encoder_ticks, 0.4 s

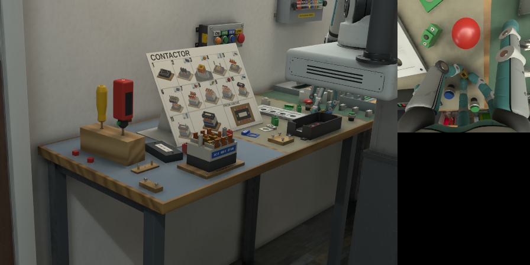R joints 53 59 89 6 32 93, 414 -452 25, 5 3 -100, -88 -46 -6, 20, tips 0 -17 146, 100 -33 140, 11 14 147, -12 15 146, -100 -32 140. Torso joints 784. Base. Camera -592 1346 548, 64 -70 -30, -73 -68 4
2655,2721,3056,2120,2414,3112,20,0,-17,146,100,-33,140,11,14,147,-12,15,146,-100,-32,140,784,0,0,2048

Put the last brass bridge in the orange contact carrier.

2653,2678,3090,2119,2419,3098,5,0,-10,142,101,-33,140,5,8,143,-7,9,143,-100,-32,140,784,0,0,2048
